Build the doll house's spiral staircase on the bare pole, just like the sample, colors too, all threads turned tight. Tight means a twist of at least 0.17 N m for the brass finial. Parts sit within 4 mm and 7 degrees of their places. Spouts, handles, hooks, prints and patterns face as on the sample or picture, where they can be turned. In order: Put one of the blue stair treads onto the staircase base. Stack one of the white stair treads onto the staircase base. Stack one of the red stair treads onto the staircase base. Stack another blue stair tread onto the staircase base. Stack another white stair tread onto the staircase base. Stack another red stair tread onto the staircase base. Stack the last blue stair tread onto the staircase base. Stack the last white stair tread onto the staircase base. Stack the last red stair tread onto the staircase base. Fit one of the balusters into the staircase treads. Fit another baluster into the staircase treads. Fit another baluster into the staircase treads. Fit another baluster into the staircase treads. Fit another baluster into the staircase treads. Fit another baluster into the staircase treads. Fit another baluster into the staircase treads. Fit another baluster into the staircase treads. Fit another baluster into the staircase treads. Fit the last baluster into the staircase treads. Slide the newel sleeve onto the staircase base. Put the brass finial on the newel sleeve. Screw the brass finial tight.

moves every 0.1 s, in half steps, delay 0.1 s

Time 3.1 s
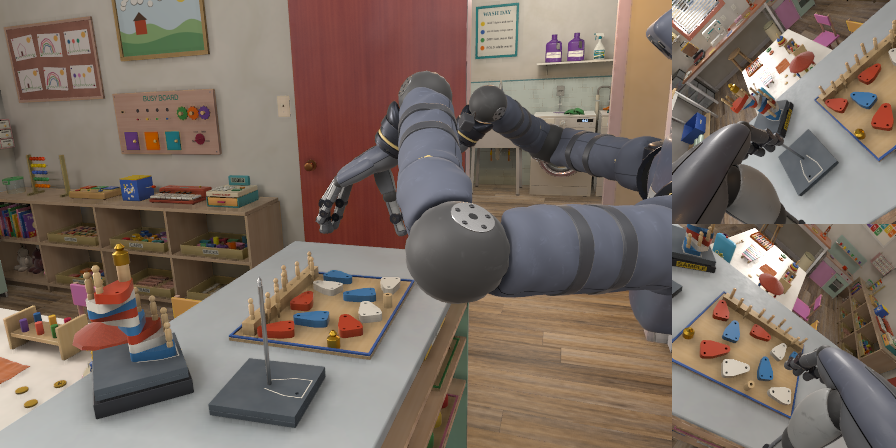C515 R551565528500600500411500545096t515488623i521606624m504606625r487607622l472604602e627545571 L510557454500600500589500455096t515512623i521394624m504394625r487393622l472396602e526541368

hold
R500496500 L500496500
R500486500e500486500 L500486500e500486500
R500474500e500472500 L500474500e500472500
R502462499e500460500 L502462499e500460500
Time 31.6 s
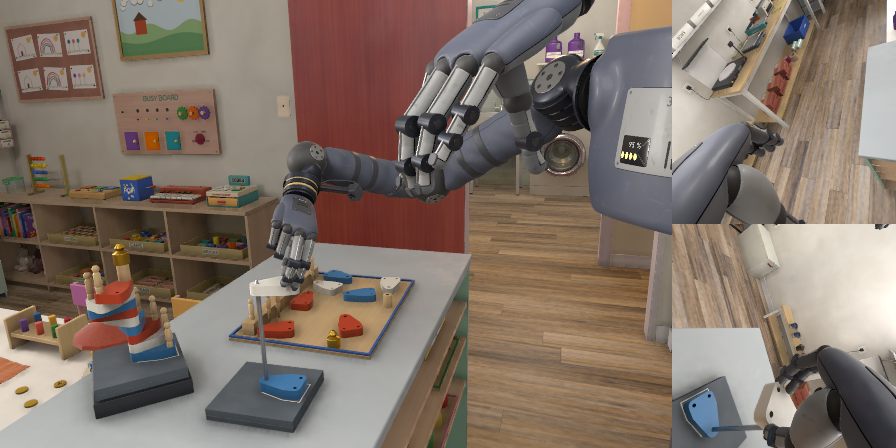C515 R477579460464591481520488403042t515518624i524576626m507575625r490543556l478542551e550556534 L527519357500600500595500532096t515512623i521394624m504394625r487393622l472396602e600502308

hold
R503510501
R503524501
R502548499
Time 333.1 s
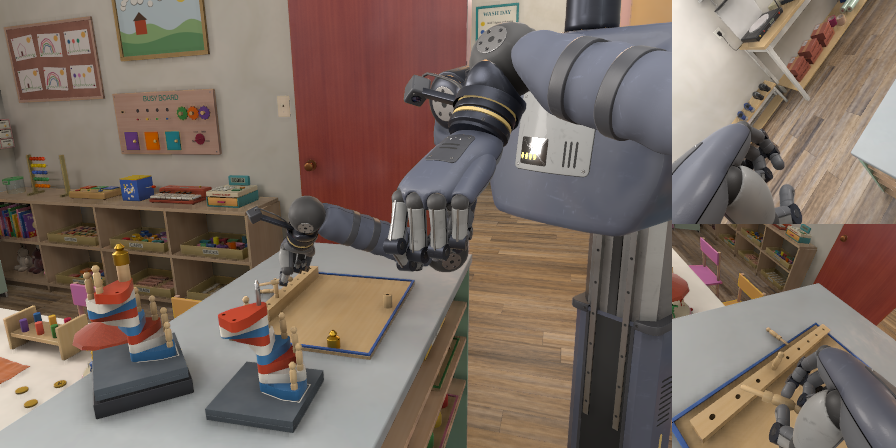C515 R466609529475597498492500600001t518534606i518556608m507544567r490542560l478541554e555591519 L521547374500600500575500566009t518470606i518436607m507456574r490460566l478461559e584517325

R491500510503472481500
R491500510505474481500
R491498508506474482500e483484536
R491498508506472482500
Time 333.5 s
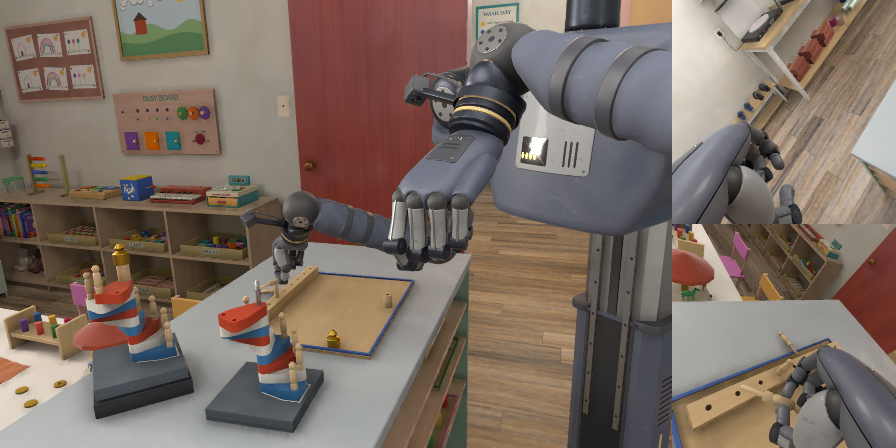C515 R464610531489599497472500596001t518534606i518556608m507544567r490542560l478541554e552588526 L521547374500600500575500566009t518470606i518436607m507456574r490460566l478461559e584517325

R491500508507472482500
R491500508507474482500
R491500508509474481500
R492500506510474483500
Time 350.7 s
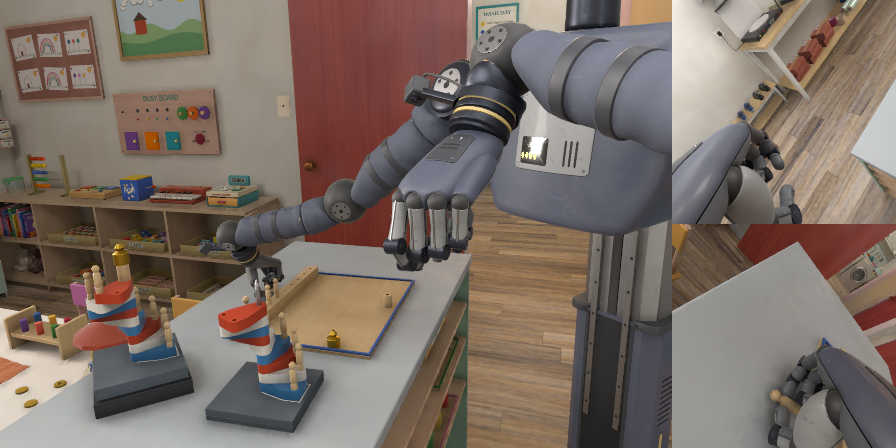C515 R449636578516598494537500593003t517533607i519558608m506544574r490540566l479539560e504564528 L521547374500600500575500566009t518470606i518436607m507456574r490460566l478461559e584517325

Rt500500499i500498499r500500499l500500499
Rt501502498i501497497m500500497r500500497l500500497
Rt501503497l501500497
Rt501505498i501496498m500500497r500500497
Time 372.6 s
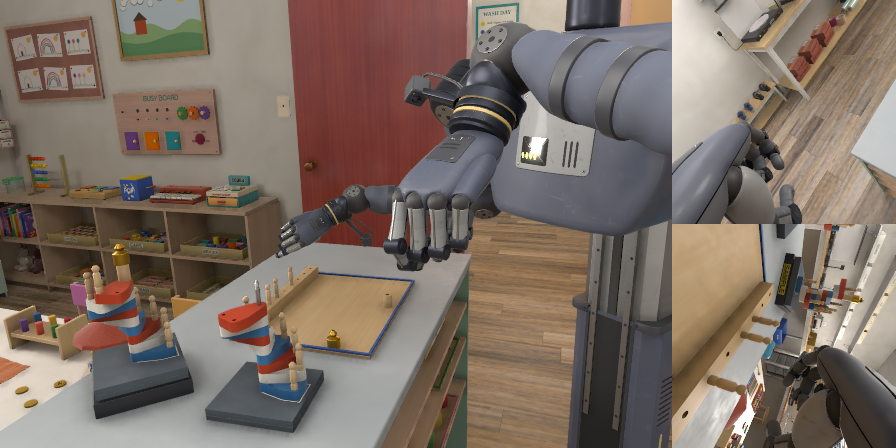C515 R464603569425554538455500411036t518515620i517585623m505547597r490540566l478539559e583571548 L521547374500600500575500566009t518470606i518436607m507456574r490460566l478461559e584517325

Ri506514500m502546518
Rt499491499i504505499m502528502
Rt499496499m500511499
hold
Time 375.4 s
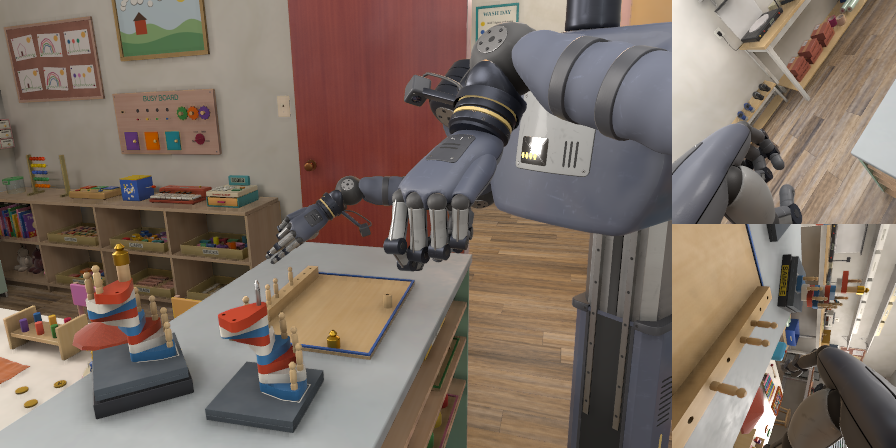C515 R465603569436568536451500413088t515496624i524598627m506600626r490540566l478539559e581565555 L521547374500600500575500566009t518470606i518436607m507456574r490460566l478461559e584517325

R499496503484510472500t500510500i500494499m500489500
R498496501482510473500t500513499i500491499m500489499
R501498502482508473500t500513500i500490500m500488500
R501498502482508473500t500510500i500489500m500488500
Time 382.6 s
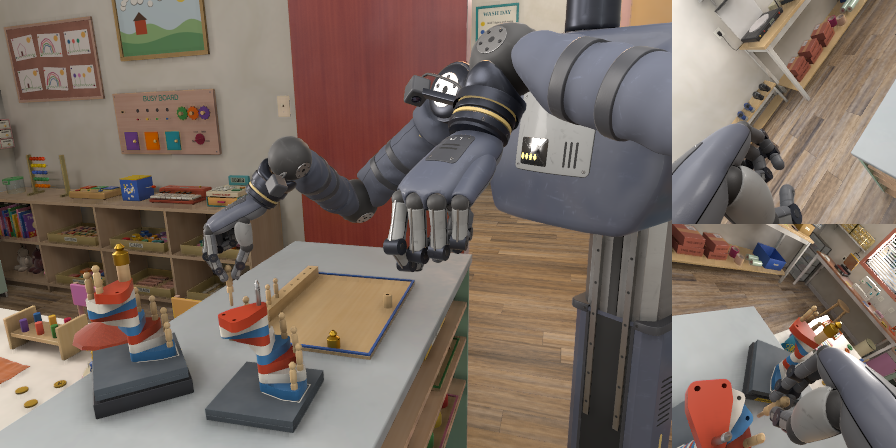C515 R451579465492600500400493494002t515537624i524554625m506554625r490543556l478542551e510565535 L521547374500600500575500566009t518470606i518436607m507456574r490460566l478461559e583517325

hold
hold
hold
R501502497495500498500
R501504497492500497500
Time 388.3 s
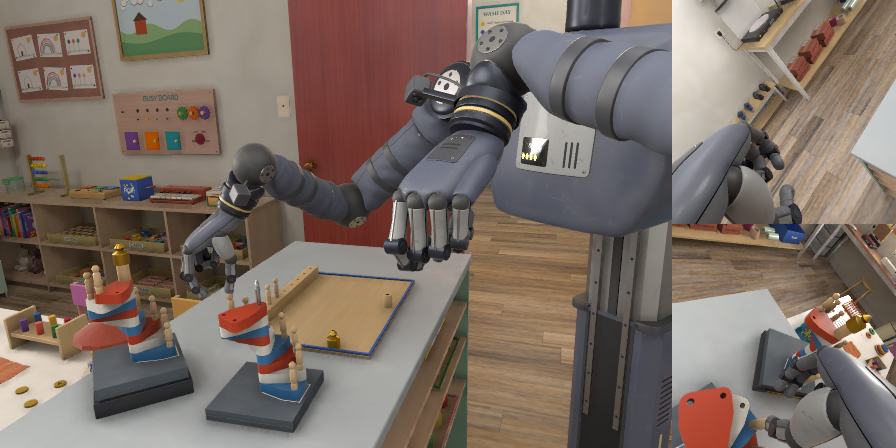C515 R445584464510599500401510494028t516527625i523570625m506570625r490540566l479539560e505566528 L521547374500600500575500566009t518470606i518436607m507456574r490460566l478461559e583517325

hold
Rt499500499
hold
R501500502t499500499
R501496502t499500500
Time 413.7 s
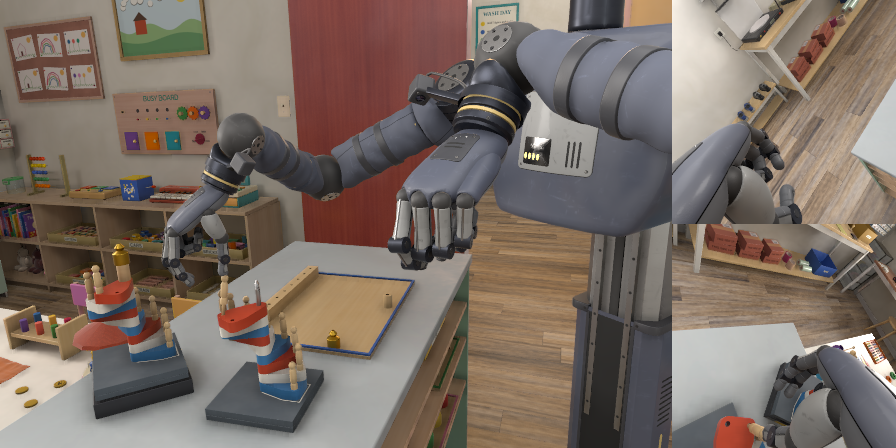C515 R445571449510599503406511469036t515519625i524570625m507569625r490541566l479539560e492550524 L522547374499600500575500566009t518470606i518436607m507456574r490460566l478461559e584517325

Rt501515498
Rt501515498
hold
R497522503
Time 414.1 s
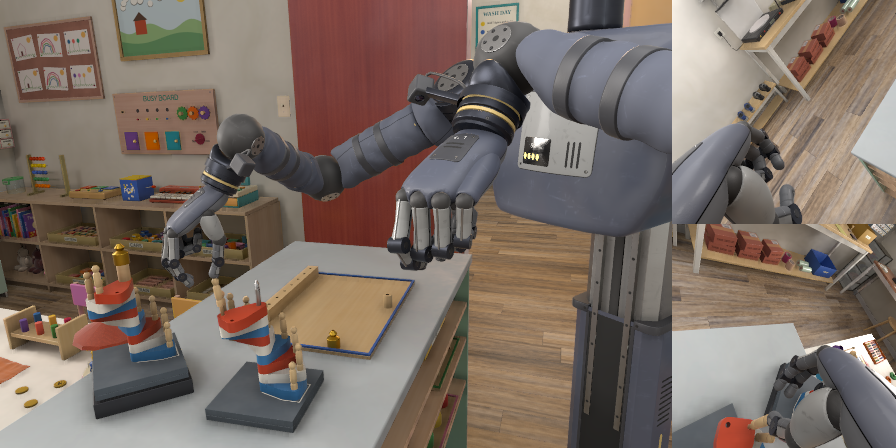C515 R444572448510599503406510469020t517534622i524570625m507569625r490541566l479539560e492550524 L522547374500600500575500566009t518470606i518436607m507456574r490460566l478461559e584517325

R501504502t498497501
R504490500t498492503
R504488498t497489503
R504492500t498490502
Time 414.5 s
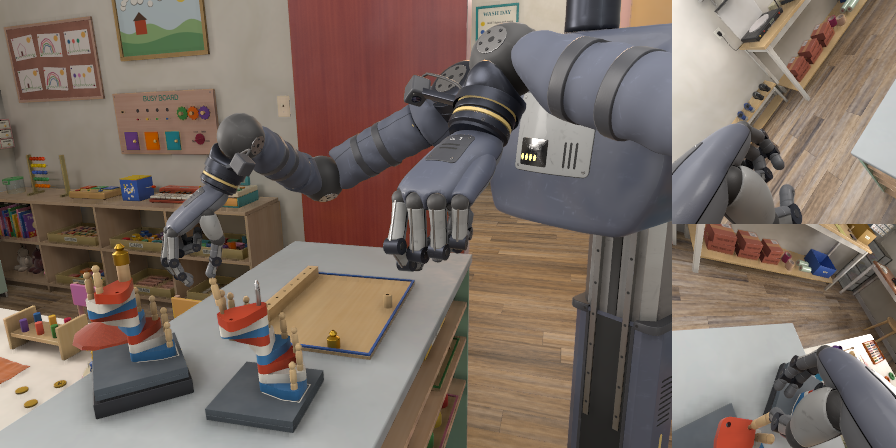C515 R444571449510599503406510469021t515533623i524570625m507569625r490541566l479539560e492550524 L521547374500600500575500566009t518470606i518436607m507456574r490460566l478461559e583517325

R510492502t500493501
R515492505
R510498504
R505506502
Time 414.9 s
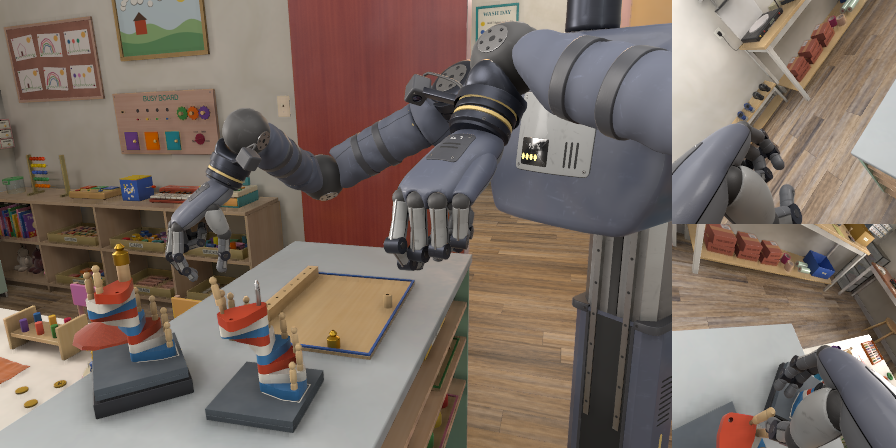C515 R447569449509600503405509469030t515525625i524570625m507569625r490541566l479539560e492550525 L521547374500600500575500566009t518470606i518436607m507456574r490460566l478461559e583517325

R500510500
R497514499
R490522496
R484528494
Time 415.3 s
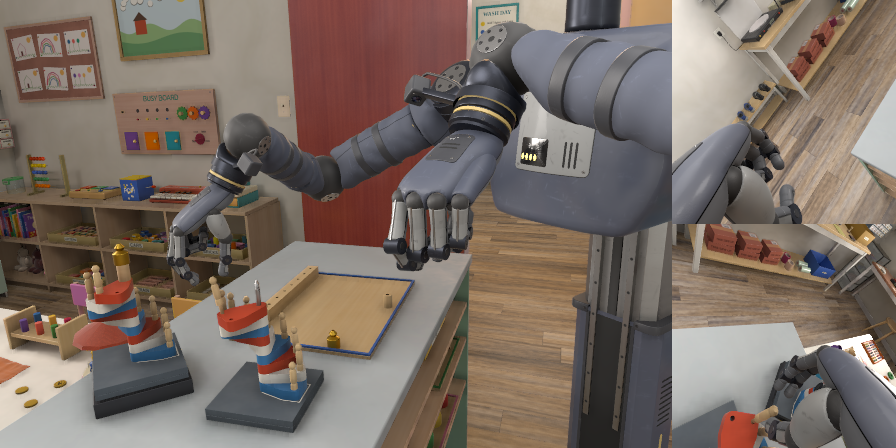C515 R446572449509600503405510469030t515524625i524570625m507569625r490541566l479539560e492550526 L521547374500600500575500566009t518470606i518436607m507456574r490460566l478461559e583517325

R488530497
R494532500
R496534502
R496532500t500504499
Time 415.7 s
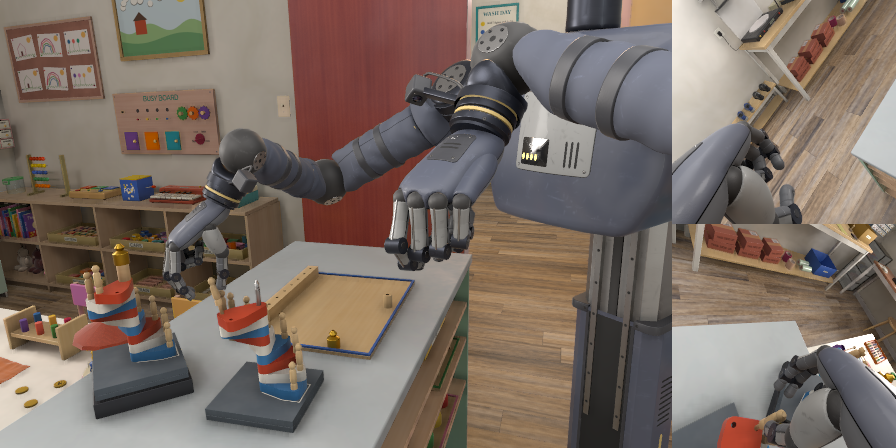C515 R444578449509600503406510469033t515521625i524570625m507569625r490541566l479539560e493552525 L521547374500600500575500566009t518470606i518436607m507456574r490460566l478461559e583517325

R496522500t500505499
R496510500t501507499
R498494501t501509499
R500482500
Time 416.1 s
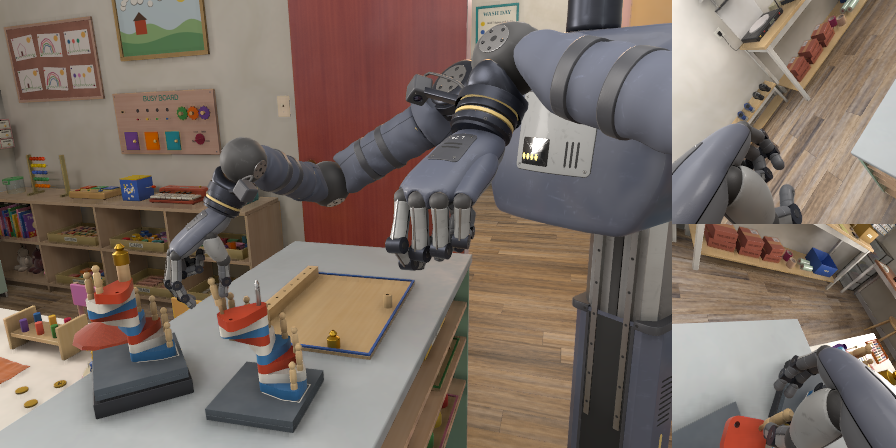C515 R444580449509599503406510469034t515520625i524570625m507569625r490541566l479539560e494553525 L522547374500600500575500566009t518470606i518436607m507456574r490460566l478461559e584517325

R499476498t501510499
R499474498
R499482498t501510498
Rt501510498
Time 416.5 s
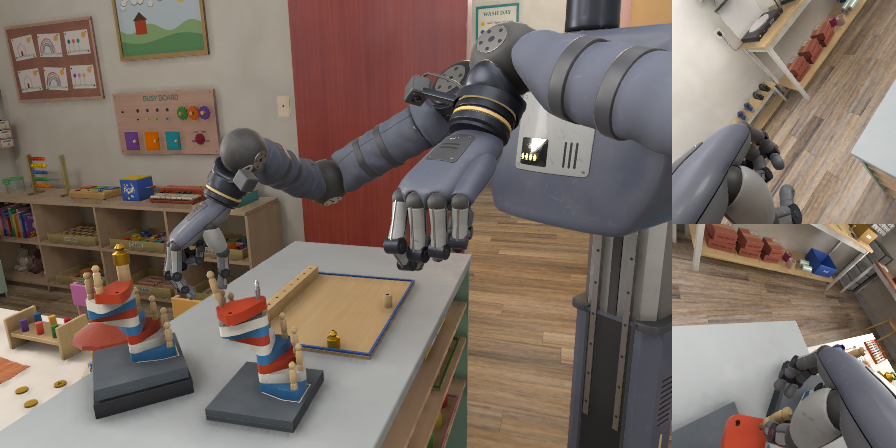C515 R445576449509600503406510469033t515522625i524570625m507569625r490541566l479539560e493552525 L521547374500600500575500566009t518470606i518436607m507456574r490460566l478461559e583517325

R497496499t501510498
Rt501510498
hold
Rt501510498
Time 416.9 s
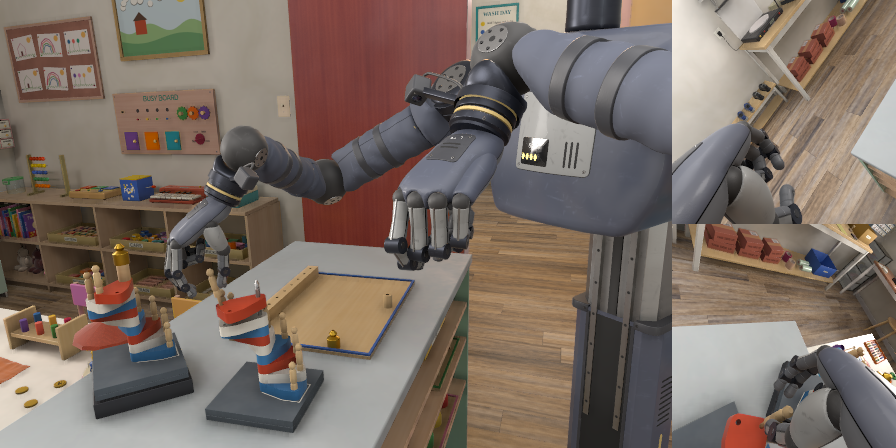C515 R445576449509600503406510469032t515523625i524570625m507569625r490541566l479539560e493552525 L521547374500600500575500566009t518470606i518436607m507456574r490460566l478461559e583517325

hold
Rt501511498
hold
hold
R497500499
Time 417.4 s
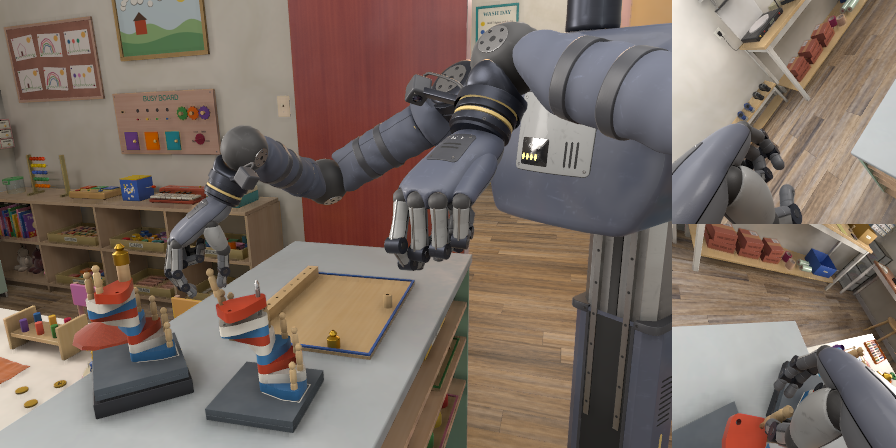C515 R445576449509600503406510469031t515524624i524570625m507569625r490541566l479539560e493552525 L521547374500600500575500566009t518470606i518436607m507456574r490460566l478461559e583517325

R497504497t501506499i500497500m500498500
R497508499i499499500m500499500r500500499
R500510500t501510498i499497499m500497499r500500497l501501498
R501512502t501514497i499497499m500496499l501500497
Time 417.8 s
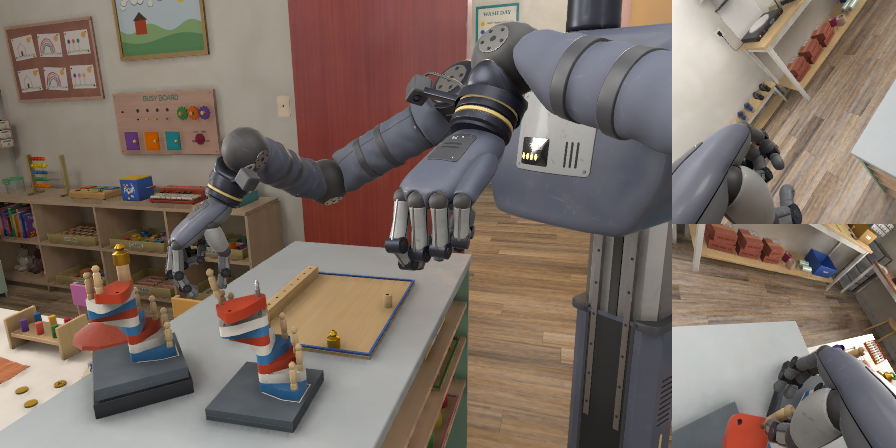C515 R445576449509600503405510469029t515524624i524568625m507568625r490541566l479539560e493552525 L522547374500600500575500566009t518470606i518436607m507456574r490460566l478461559e583517325

R503512501t501510498i500498499m500498499r500500497l501500497
R503510501t502511498i500498500m500498500r500500497l501500497
R501506502t502506499i500501500m500501500r500500497
R501502502t502509498i500499500m500499500r500500497l500500498
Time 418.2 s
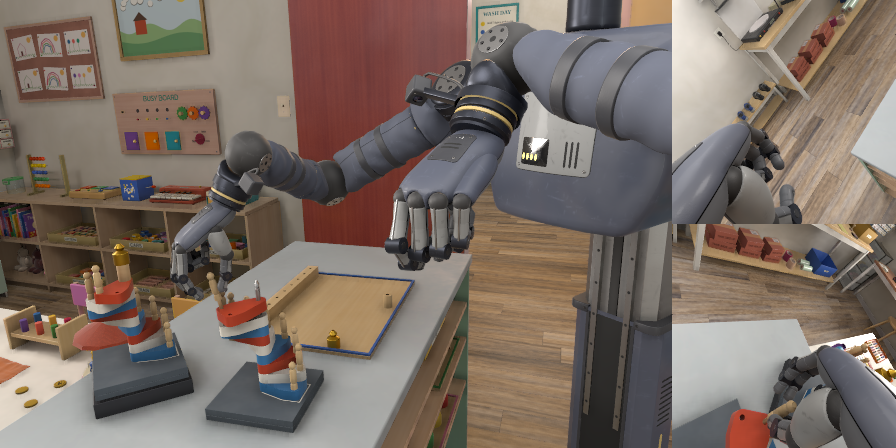C515 R446578449509600503406510469021t514529624i523565624m507565624r490540562l479539556e494553526 L521547374500600500575500566009t518470606i518436607m507456574r490460566l478461559e583517325

R503500501t501505499i500501500m500501500r500500497l500500498
R504500500t501508498i500499500m500499500l500500498
R504500500i500499500r500501497l500501498
Rt501509498i500497500m499497499l500501498
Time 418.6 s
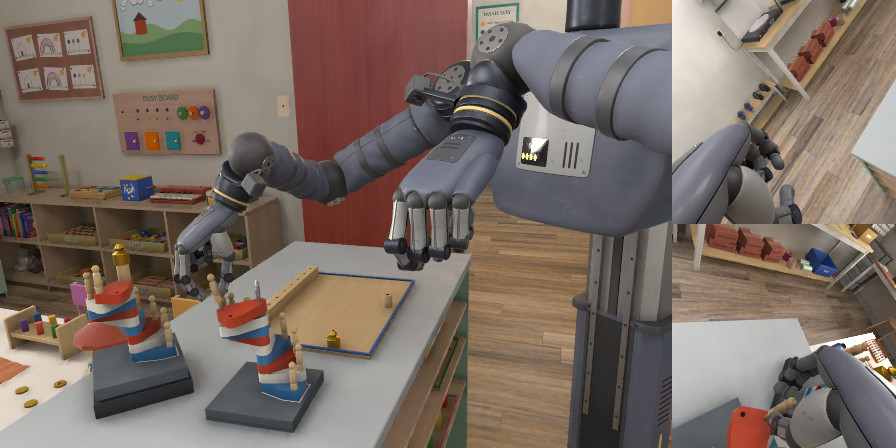C515 R448579449509600503405510469017t515532623i523565624m507564624r490540558l479540553e495553527 L521547374500600500575500566009t518470606i518436607m507456574r490460566l478461559e583517325

R500498500i500497500m499497499
Rt501508498i500497499m500497499r499501499l500501499
Rt501508498i500497500m500497500
Rr499501499l500501499
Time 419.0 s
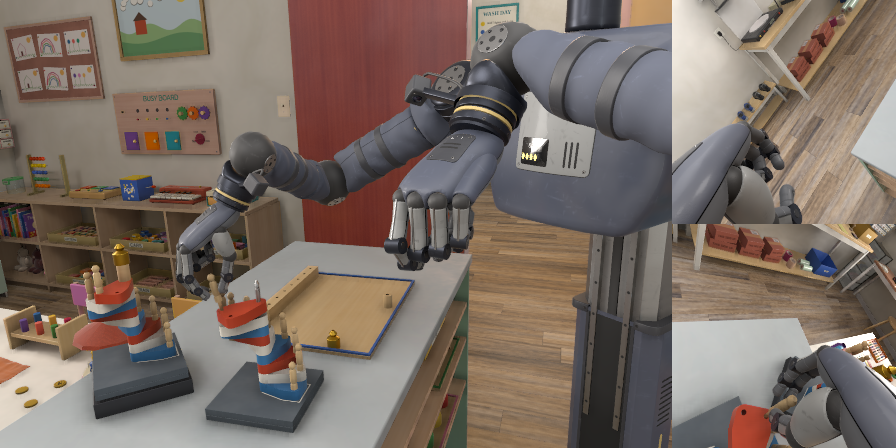C515 R448578449509600503405510469012t516534623i523561624m506561623r490542557l478541551e495553527 L521547374500600500575500566009t518470606i518436607m507456574r490460566l478461559e583517325

Rt501508498r500501499
Rt501509498i500498500m500498500r500501499
hold
Rt501509498i500498500m500498500
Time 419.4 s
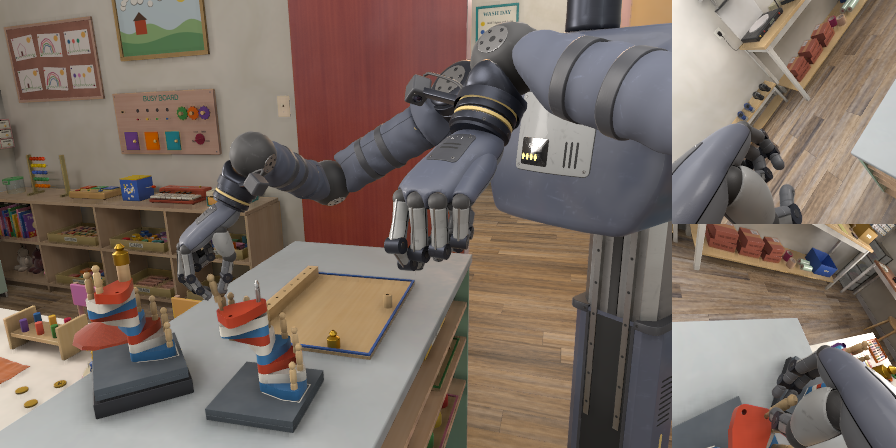C515 R448578449509600503406510469008t515536623i523559624m506559623r490543556l478542551e495553527 L521547374500600500575500566009t518470606i518436607m507456574r490460566l478461559e583517325

Rt501509498i500498500m500498500
Rt501510497
Ri499498499m500498499
Rt501510497i499498499m500497499
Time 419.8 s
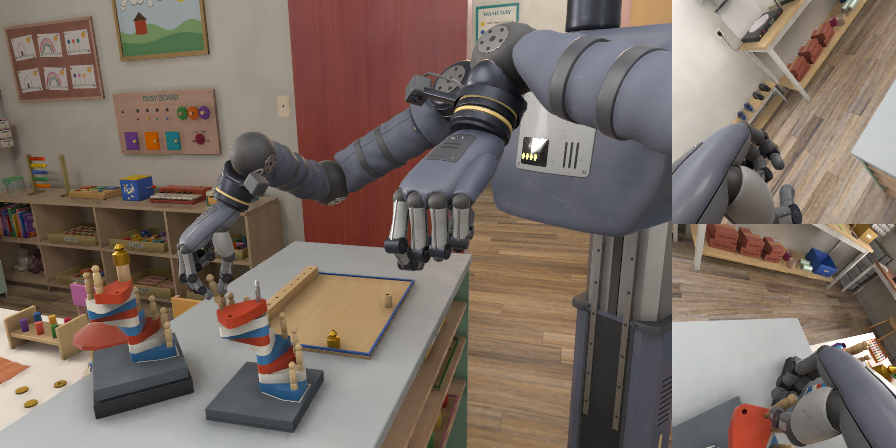C515 R448578450509600503406510469006t516536623i523557624m506558624r490543556l478542551e495553527 L521547374500600500575500566009t518470606i518436607m507456574r490460566l478461559e583517325

hold
Rt500511497i500499500
R501498502497500503500m500497499
R505498507497500508500t500511496i500499500
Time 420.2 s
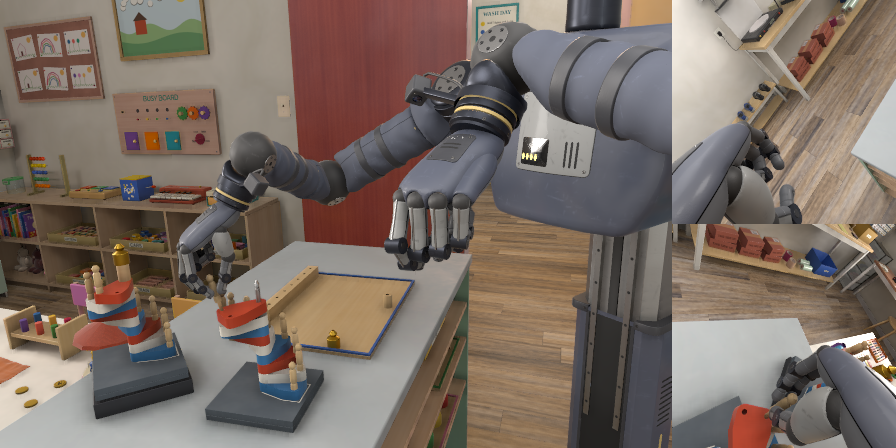C515 R448578450508600503405509469004t516538623i522556623m506558624r490543556l478542551e495553528 L521547374500600500575500566009t518470606i518436607m507456574r490460566l478461559e584517325

R506498508497500508500t500511496i500498499m500495498
R508498509499500507500t500508498i500498500
R508498508499500507500t499505498i500499500m500495498
R507498506498500505500
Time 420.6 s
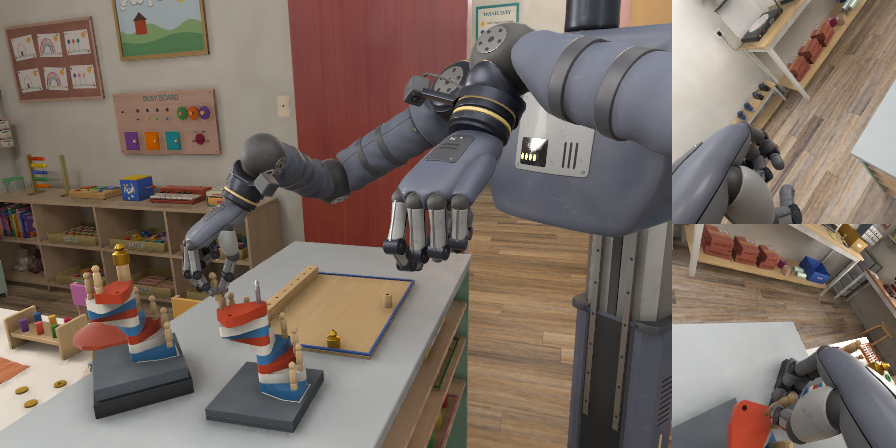C515 R449578451503600501405503469003t516539623i523556624m506558624r490543556l478542551e497553531 L521547374500600500575500566009t518470606i518436607m507456574r490460566l478461559e584517325

Rm500496499
Rt499506498
hold
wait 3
R503500501
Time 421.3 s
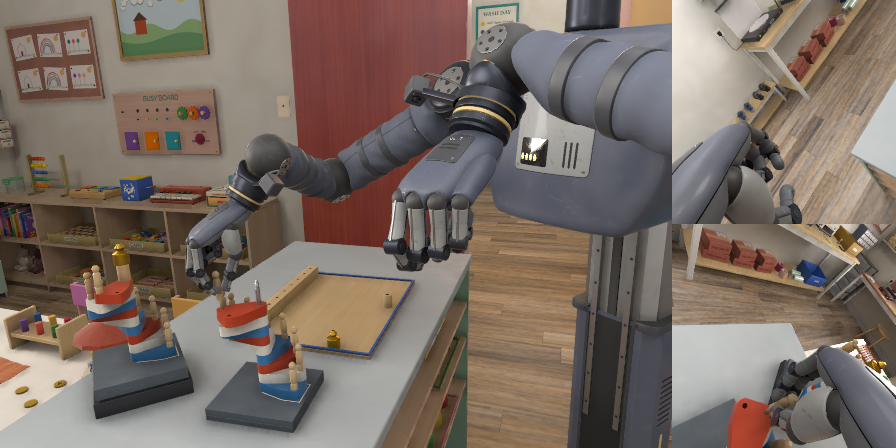C515 R450578452502600501405502469004t516538623i523556624m506558624r490543556l478542551e498553533 L521547374500600500575500566009t518470606i518436607m507456574r490460566l478461559e583517325

hold
hold
hold
R502500499
R503502497m500495498
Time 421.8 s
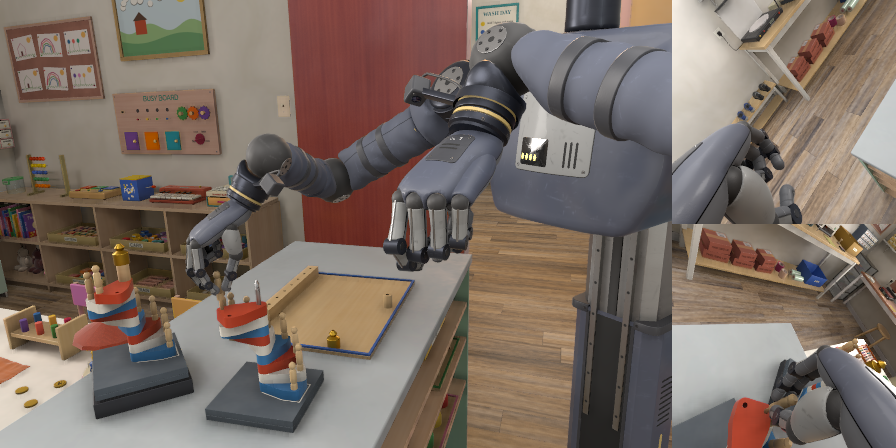C515 R450578452502600501405502469004t516538623i523556624m506558624r490543556l478542551e498553533 L521547374500600500575500566009t518470606i518436607m507456574r490460566l478461559e583517325

R506502493
R505500491
R507500491
R507500491
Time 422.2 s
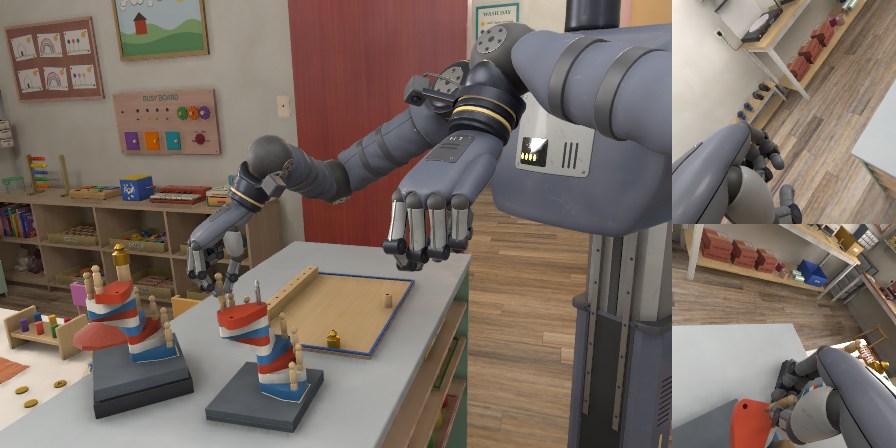C515 R451578450502600501405502469004t516538623i523555624m507558624r490543556l478542551e497554531 L521547374500600500575500566009t518470606i518436607m507456574r490460566l478461559e583517325

R505498491
R504498494
hold
hold
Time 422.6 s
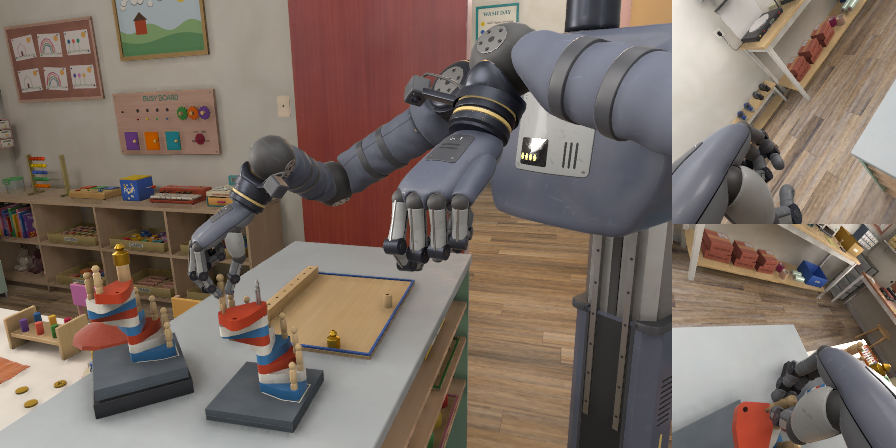C515 R451578449501600501405502469004t515538624i523555624m507558624r490543556l478542551e497554530 L521547374500600500575500566009t518470606i518436607m507456574r490460566l478461559e583517325

hold
R501502502
R501506502
R498508501
R498510501
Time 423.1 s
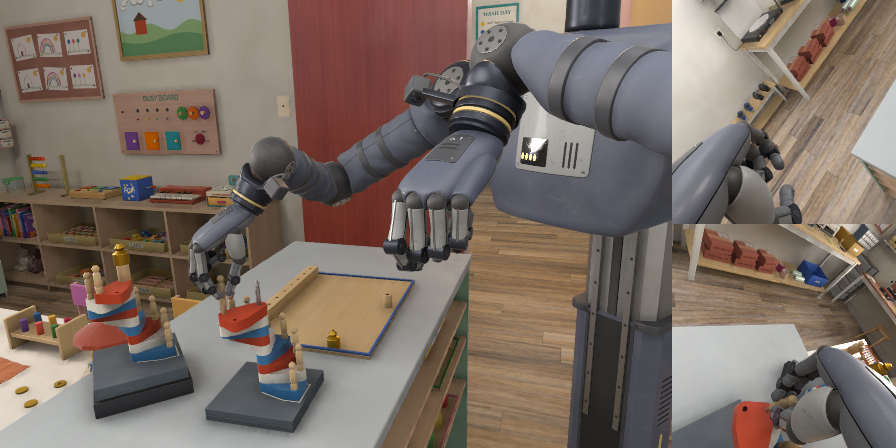C515 R451579449502600501405502469004t515538624i523555624m507558624r490543556l478542551e497554531 L521547374500600500575500566009t518470606i518436607m507456574r490460566l478461559e583517325

hold
hold
Rt501509497m499494497
Rt501510497i500499500m499493497
Rt501511496
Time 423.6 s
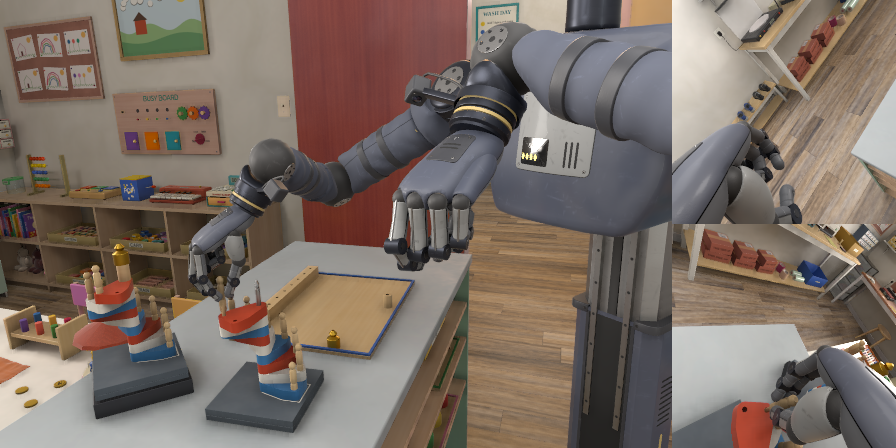C515 R451580449501600500405501468004t515538623i523555624m506558624r490543556l478542551e498555531 L521547374500600500575500566009t518470606i518436607m507456574r490460566l478461559e583517325

R501508502
R499512503
R499512503t501510497
hold
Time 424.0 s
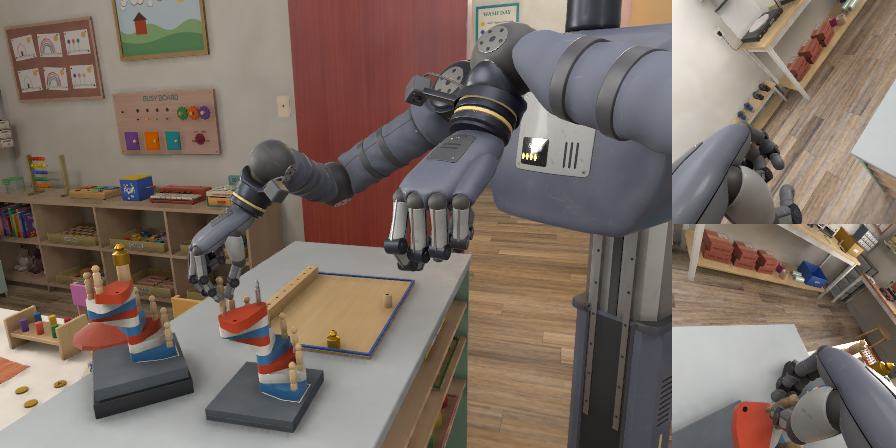C515 R451580449501600500405501468003t516539623i523555624m506558624r490543556l478542551e498555531 L521547374500600500575500566009t518470606i518436607m507456574r490460566l478461559e583517325

hold
R501504502
R501500502
R500500500i500498499m500492497
